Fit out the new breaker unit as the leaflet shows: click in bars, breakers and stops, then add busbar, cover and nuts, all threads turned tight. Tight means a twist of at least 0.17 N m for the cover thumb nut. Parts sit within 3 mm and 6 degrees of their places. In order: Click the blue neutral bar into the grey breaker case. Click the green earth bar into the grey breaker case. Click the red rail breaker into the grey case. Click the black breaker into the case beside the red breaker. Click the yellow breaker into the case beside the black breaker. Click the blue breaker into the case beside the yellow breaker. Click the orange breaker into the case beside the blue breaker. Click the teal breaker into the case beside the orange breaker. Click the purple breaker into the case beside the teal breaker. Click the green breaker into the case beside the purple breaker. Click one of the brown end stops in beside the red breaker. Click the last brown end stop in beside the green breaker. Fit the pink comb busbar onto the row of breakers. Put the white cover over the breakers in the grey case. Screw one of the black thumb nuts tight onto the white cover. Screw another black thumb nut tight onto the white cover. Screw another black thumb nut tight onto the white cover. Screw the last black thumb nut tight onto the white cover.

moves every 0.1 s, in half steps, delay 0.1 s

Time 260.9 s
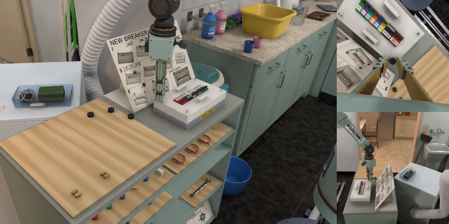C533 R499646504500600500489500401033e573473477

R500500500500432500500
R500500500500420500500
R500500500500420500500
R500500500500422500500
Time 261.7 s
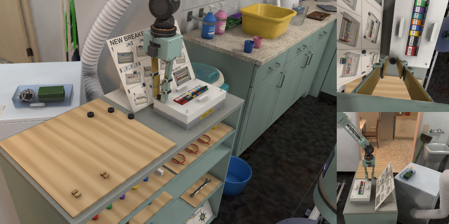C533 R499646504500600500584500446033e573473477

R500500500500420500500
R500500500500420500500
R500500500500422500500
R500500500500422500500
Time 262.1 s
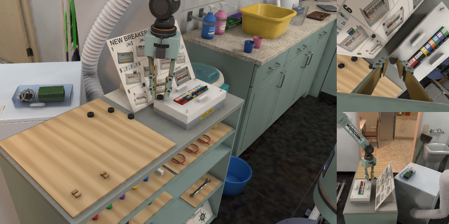C533 R499646504500600500600500504033e573473477

R500500500501422498500
R500500500501420498500
R500500500500420500500
R500500500500422500500
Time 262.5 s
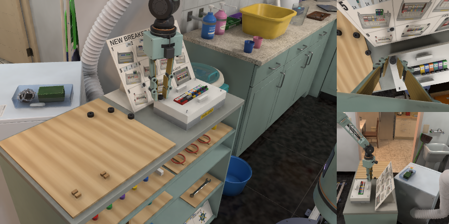C533 R499646504500600500579500561033e573473477

R500500500500422500500
R500500500500422500500
R500500500500422500500
R500500500500420500500
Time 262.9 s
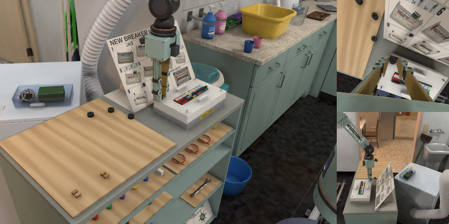C533 R499646504500600500531500595033e573473477

R500500500500420500500
R500500500500422500500
R500500500500422500500
R500500500500422500500
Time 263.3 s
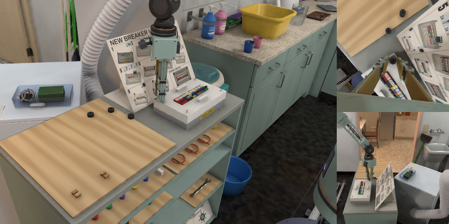C533 R499646504500600500470500595033e573473477

R500500500500420500500
R499500502500420500500
R499500502500422500500
R500500500500422500500
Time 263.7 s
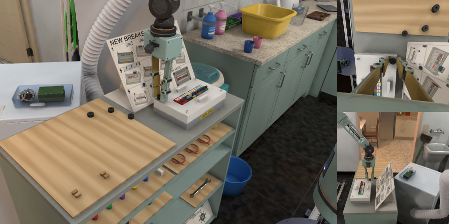C533 R499646504500600500420500560033e573473477

R500500500500422500500
R500500500500422500500
R500500500500420500500
R500500500500420500500
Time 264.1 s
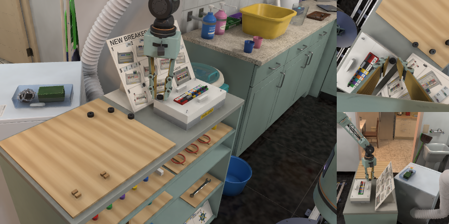C533 R499646504500600500400500504033e573473477

R500500500500422500500
R500500500500422500500
R500500500500424500500
R500500500500432500500
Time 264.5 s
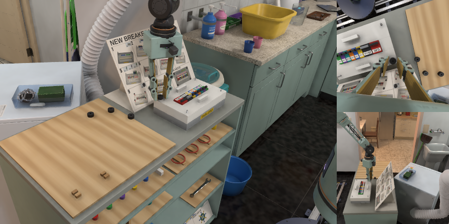C533 R499646504500600500416500446033e573473477

R500500500499444502500
R500500500499460502500
R500500500500478500480
R500500500500490500500
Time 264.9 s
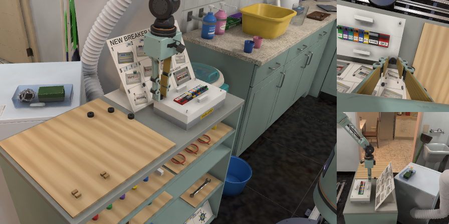C533 R499646504500600500442500418033e573473477

R500500500500498500500
hold
hold
hold
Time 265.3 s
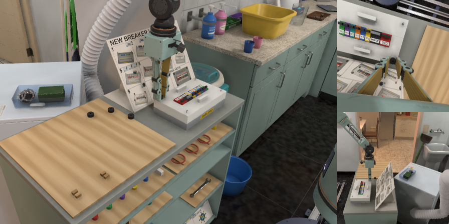C533 R499646504500600500444500417023e573473477

hold
hold
R500500500500534500500
R500500500500568500500
R500500500500578500500
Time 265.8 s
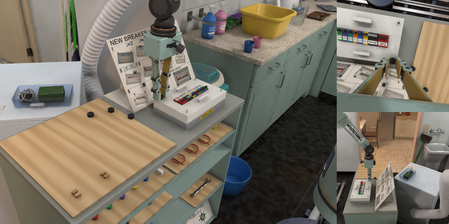C533 R499646504500600500425500434023e573473477

R500500500500580500500
R500500500500580500500
R500500500500578500500
R500500500500578500500
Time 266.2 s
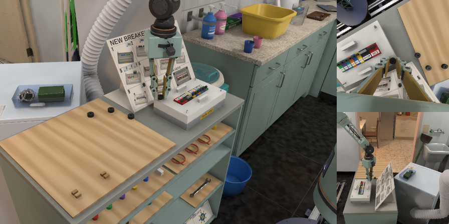C533 R499646504500600500401500489023e573473477

R500500500500580500500
R500500500500580500500
R500500500500578500500
R498500499500578500500
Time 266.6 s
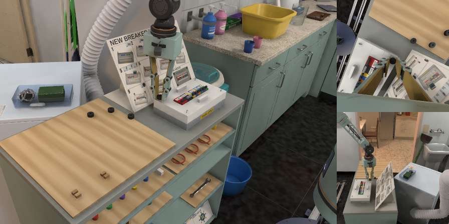C533 R499646504500600500413500549023e573473477

R498500499500580500500
R498500499499580502500
R500500500499578502500
R500500500500578500500
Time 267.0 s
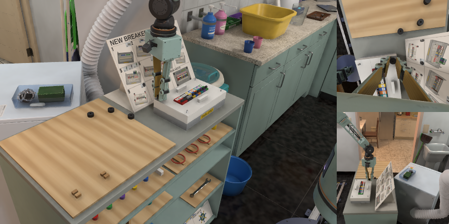C533 R499646504500600500457500590023e573473477

R498500499500578500500
R498500499500580500500
R498500499499580502500
R499500502499580502500
